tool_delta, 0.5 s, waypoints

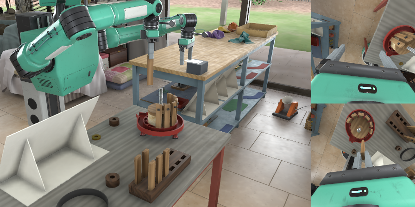R -16 369 1339, 0 100 -1, 20 0 -98, 11. L 171 465 1615, 0 100 -1, -44 -1 -90, 110. Base. Camera 768, 1 41 91, 100 -2 0

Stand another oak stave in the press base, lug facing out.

R570421554500501526489 L500500500 B500500500
